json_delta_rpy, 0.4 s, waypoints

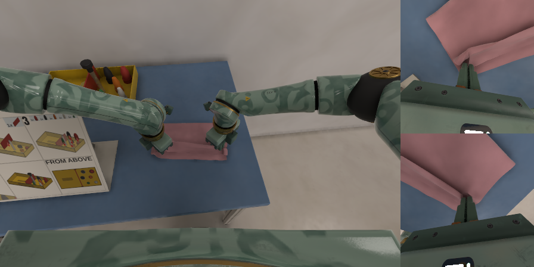R 424 -72 25, -1 0 -100, 72 -69 0, 2. L 416 147 26, 11 8 -99, -65 -75 -13, 2. Base. Head 0 57. Camera 110 0 594, 54 0 -84, 0 -100 0

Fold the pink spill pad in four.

{"right": {"position": {"x": -0.6, "y": 0.0, "z": -5.5}, "grip": 0.04}, "left": {"position": {"x": 0.0, "y": 0.0, "z": -5.2}, "rotation": {"roll": 0.0, "pitch": -0.1, "yaw": 0.0}, "grip": 0.01}, "base": {"forward": -0.2, "left": -0.2, "turn_left": 0.0}}
